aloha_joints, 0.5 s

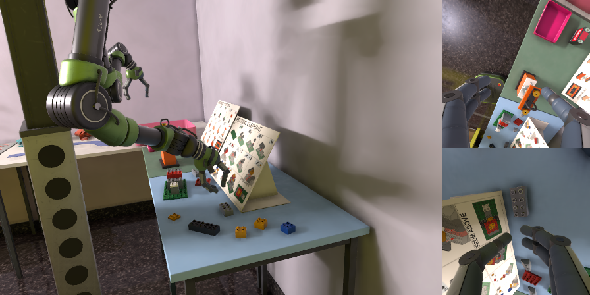R joints -30 -28 98 -66 -36 -88, 365 -146 85, 35 4 -93, -91 26 -33, 14, tips 0 -16 145, 12 15 147, -12 16 147. L joints 66 13 113 35 -102 133, 324 613 363, 0 0 -100, 100 8 0, 84, tips 0 51 146, 12 -50 147, -12 -50 147. Torso joints 830. Base. Camera -111 -1032 492, 47 84 -26, 86 -50 -6
[1.150, 0.233, 1.968, 0.616, -1.773, 2.330, 0.66, 0.000, 0.051, 0.146, 0.012, -0.050, 0.147, -0.012, -0.050, 0.147, -0.526, -0.494, 1.713, -1.154, -0.636, -1.536, 0.11, 0.000, -0.016, 0.145, 0.012, 0.015, 0.147, -0.012, 0.016, 0.147, 0.830, 0.000, 0.000, 0.000]

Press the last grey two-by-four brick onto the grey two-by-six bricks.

[1.150, 0.233, 1.968, 0.616, -1.773, 2.330, 0.67, 0.000, 0.051, 0.145, 0.012, -0.050, 0.147, -0.012, -0.050, 0.147, -0.320, -0.497, 1.637, -1.413, -0.397, -1.374, 0.12, 0.000, -0.017, 0.145, 0.012, 0.015, 0.147, -0.012, 0.016, 0.147, 0.830, 0.000, 0.000, 0.000]
